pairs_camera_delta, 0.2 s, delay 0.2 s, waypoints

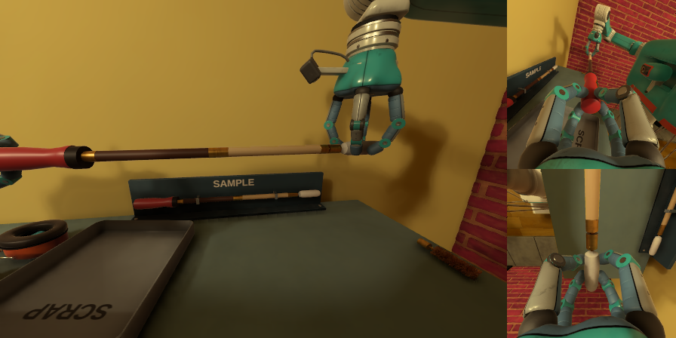R 165 -36 268, 3 97 25, 59 -22 78, 24, tips 0 -18 122, 19 0 122, 0 19 122, -19 0 122. L -310 -15 199, 99 -6 13, 4 -75 -66, 21, tips 0 14 121, 15 0 121, 0 -20 122, -19 0 122. Base. Camera 1094, 0 -97 -24

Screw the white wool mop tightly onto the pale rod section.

R: position x=+0 y=+2 z=+0 rotation rx=-2.0 ry=+0.0 rz=+0.0 grip=-15 thumb thumb_x=+0 thumb_y=+29 thumb_z=-22 index index_x=-41 index_y=+0 index_z=-37 middle middle_x=+1 middle_y=-41 middle_z=-37 ring ring_x=+41 ring_y=+0 ring_z=-40 | L: position x=+2 y=+1 z=-2 rotation rx=+28.5 ry=-1.5 rz=+3.8 grip=-15 thumb thumb_x=-2 thumb_y=-19 thumb_z=-13 index index_x=-33 index_y=-9 index_z=-29 middle middle_x=-6 middle_y=+45 middle_z=-43 ring ring_x=+43 ring_y=-7 ring_z=-38
